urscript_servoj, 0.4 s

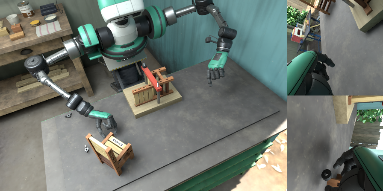R joints 89 84 -84 112 108 -29 -87, 574 -286 43, 72 -6 -69, 8 100 0, 24, tips 15 20 125, 15 74 125, 6 43 74, -10 40 66, -22 39 59. L joints -33 115 49 94 128 -51 -67, 591 294 142, 36 10 -93, -27 96 0, 55, tips 15 0 125, 15 -94 126, 6 -44 74, -10 -41 66, -21 -39 59. Torso joints 165. Base. Camera 1121 -271 843, -64 21 -74, 40 91 -9
servoj([1.5487, 1.4595, -1.4617, 1.9535, 1.8804, -0.5142, -1.5180]) # right
rq_move(191) # right
set_thumb([0.015, 0.020, 0.125]) # right
set_index([0.015, 0.074, 0.125]) # right
set_middle([0.006, 0.043, 0.074]) # right
set_ring([-0.010, 0.040, 0.066]) # right
set_little([-0.022, 0.039, 0.059]) # right
servoj([-0.5790, 2.0025, 0.8546, 1.6415, 2.2425, -0.8987, -1.1746]) # left
rq_move(110) # left
set_thumb([0.015, 0.000, 0.125]) # left
set_index([0.015, -0.094, 0.126]) # left
set_middle([0.006, -0.044, 0.074]) # left
set_ring([-0.010, -0.041, 0.066]) # left
set_little([-0.021, -0.039, 0.059]) # left
set_torso([0.165])
set_base([0.000, 0.000, 0.0000])

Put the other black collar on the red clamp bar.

servoj([1.5188, 1.4494, -1.4732, 1.9447, 1.8806, -0.4788, -1.5406]) # right
rq_move(215) # right
set_thumb([0.015, 0.027, 0.125]) # right
set_index([0.015, 0.069, 0.125]) # right
set_ring([-0.010, 0.041, 0.065]) # right
set_little([-0.021, 0.039, 0.059]) # right
rq_move(109) # left
set_ring([-0.010, -0.041, 0.065]) # left
set_base([0.000, 0.000, 0.0002])
